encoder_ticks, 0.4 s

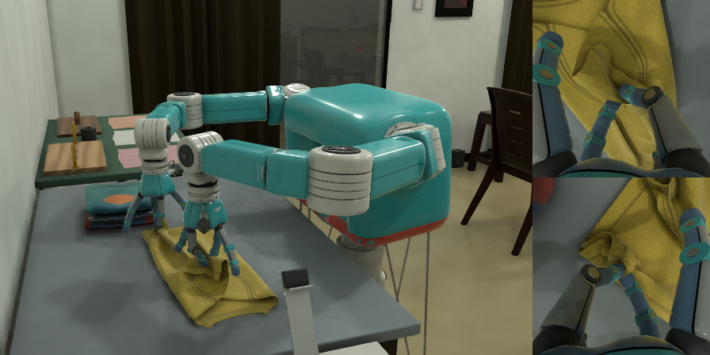R joints 90 32 -71 82 -91 91 155, 508 -69 46, 0 0 -100, -5 100 0, 0, tips 0 -4 122, 76 0 122, 0 4 123, -75 0 122. L joints 88 56 -73 104 -85 89 95, 466 194 66, -1 1 -100, 88 48 0, 0, tips 0 6 123, 75 0 122, 0 -7 123, -81 0 120. Torso joints 306. Base. Camera 713 1120 539, -35 -88 -31, -93 37 0
3074,2415,1240,2982,1015,3081,3808,0,0,-4,122,76,0,122,0,4,123,-75,0,122,3053,2689,1220,3235,1082,3057,3132,0,0,6,123,75,0,122,0,-7,123,-81,0,120,306,0,0,2048

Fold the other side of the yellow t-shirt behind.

3059,2420,1234,3014,1005,3069,3831,0,0,23,99,76,0,122,0,-33,84,-76,0,122,3033,2698,1211,3281,1064,3037,3228,0,0,-24,98,76,0,122,0,31,85,-85,0,117,306,0,0,2048
